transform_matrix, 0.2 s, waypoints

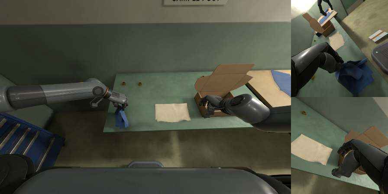R 396 -321 221, -1 2 -100, 99 -16 -1, 60, tips 17 9 123, 27 85 125, 6 86 124, -16 85 121. L 451 148 149, -1 0 -100, -9 100 0, 0, tips 16 -38 124, 24 -51 125, 6 -47 123, -13 -47 121. Base. Head 0 52. Camera 125 0 683, 61 0 -79, 0 -100 0
right matrix: 0.161 0.987 -0.007 0.396 0.987 -0.161 0.016 -0.321 0.014 -0.009 -1.000 0.221; gripper: 0.060; thumb: 0.017 0.009 0.123; index: 0.027 0.085 0.125; middle: 0.006 0.086 0.124; ring: -0.016 0.085 0.121
left matrix: -0.996 -0.093 -0.006 0.451 -0.093 0.996 0.002 0.148 0.006 0.002 -1.000 0.149; gripper: 0.000; thumb: 0.016 -0.038 0.124; index: 0.024 -0.051 0.125; middle: 0.006 -0.047 0.123; ring: -0.013 -0.047 0.121
base: 0.000 0.000 0.000
head: 0.001 0.909

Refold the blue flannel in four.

left matrix: -0.996 -0.093 -0.006 0.451 -0.093 0.996 0.001 0.147 0.006 0.002 -1.000 0.145; thumb: 0.022 -0.073 0.106; index: 0.022 -0.028 0.114; middle: 0.006 -0.041 0.119; ring: -0.012 -0.047 0.121
